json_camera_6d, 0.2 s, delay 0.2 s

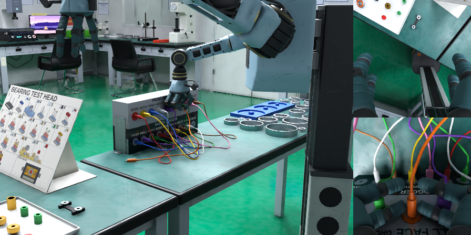R 12 -24 1818, 0 97 23, -65 17 -74, 15, tips 19 -16 109, 19 15 109, -19 14 108, -19 -16 109. L -238 -167 1086, 0 97 24, 20 -23 95, 112, tips 19 66 131, 19 -66 131, -19 -66 131, -19 66 131. Base. Camera 538, 0 -97 -24
{"right": {"position": [0.012, -0.024, 1.818], "rotation": [0.757, 0.150, -0.635, -0.653, 0.174, -0.737], "gripper": 0.015, "thumb": [0.019, -0.016, 0.109], "index": [0.019, 0.015, 0.109], "middle": [-0.019, 0.014, 0.108], "ring": [-0.019, -0.016, 0.109]}, "left": {"position": [-0.238, -0.167, 1.086], "rotation": [-0.980, -0.047, 0.194, 0.200, -0.231, 0.952], "gripper": 0.112, "thumb": [0.019, 0.066, 0.131], "index": [0.019, -0.066, 0.131], "middle": [-0.019, -0.066, 0.131], "ring": [-0.019, 0.066, 0.131]}, "base": [0.000, 0.000, 0.000]}

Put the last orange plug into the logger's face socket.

{"right": {"position": [-0.005, -0.047, 1.773], "rotation": [0.782, 0.141, -0.607, -0.623, 0.179, -0.761], "gripper": 0.021, "thumb": [0.019, -0.019, 0.109], "index": [0.019, 0.018, 0.109], "middle": [-0.019, 0.020, 0.110], "ring": [-0.019, -0.019, 0.109]}, "left": {"position": [-0.237, -0.168, 1.086], "rotation": [-0.980, -0.048, 0.194, 0.200, -0.231, 0.952], "gripper": 0.112, "thumb": [0.019, 0.066, 0.131], "index": [0.019, -0.066, 0.131], "middle": [-0.019, -0.066, 0.131], "ring": [-0.019, 0.066, 0.131]}, "base": [0.000, 0.000, 0.000]}
